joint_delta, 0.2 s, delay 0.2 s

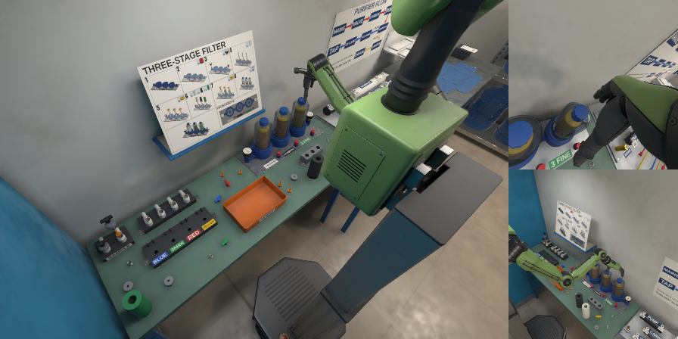R joints 32 25 80 -84 37, 614 -413 296, 0 0 -100, 70 -71 0, 96, tips 15 -12 123, 21 106 124, 4 106 125, -13 107 122. Torso joints 936. Base. Camera -99 463 1010, 50 -40 -77, -60 -80 3

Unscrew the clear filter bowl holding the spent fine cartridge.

R495501512494502500 B529499478
